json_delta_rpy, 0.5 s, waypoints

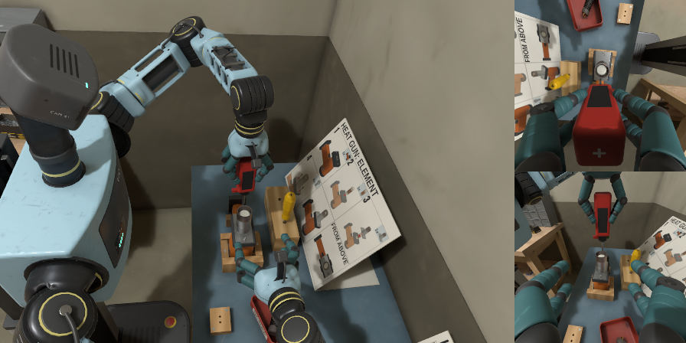R 406 -77 286, -13 93 -34, 99 13 0, 83, tips 19 -50 131, 19 50 131, -19 49 131, -19 -50 131. L 388 109 319, 2 1 -100, -100 -9 -2, 33, tips 19 24 130, 19 -25 130, -19 -26 131, -19 26 131. Base. Camera 291 -455 946, 14 66 -73, 99 -12 9

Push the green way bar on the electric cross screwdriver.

{"right": {"position": {"x": 1.0, "y": -6.5, "z": 0.7}, "rotation": {"roll": -0.1, "pitch": 0.1, "yaw": 0.1}, "grip": 0.75, "thumb": {"thumb_x": 0.0, "thumb_y": 0.0, "thumb_z": -0.1}, "index": {"index_x": 0.0, "index_y": -0.1, "index_z": -0.1}, "middle": {"middle_x": 0.0, "middle_y": 0.1, "middle_z": -0.1}, "ring": {"ring_x": 0.0, "ring_y": 0.0, "ring_z": -0.1}}, "left": {"position": {"x": -0.5, "y": 0.9, "z": -1.4}, "grip": 0.16, "thumb": {"thumb_x": -0.9, "thumb_y": -21.6, "thumb_z": -8.0}, "index": {"index_x": 1.0, "index_y": 35.0, "index_z": -17.0}, "middle": {"middle_x": 0.0, "middle_y": 36.7, "middle_z": -18.9}, "ring": {"ring_x": 1.0, "ring_y": -38.0, "ring_z": -20.0}}, "base": {"forward": -0.1, "left": -0.1, "turn_left": 0.0}}
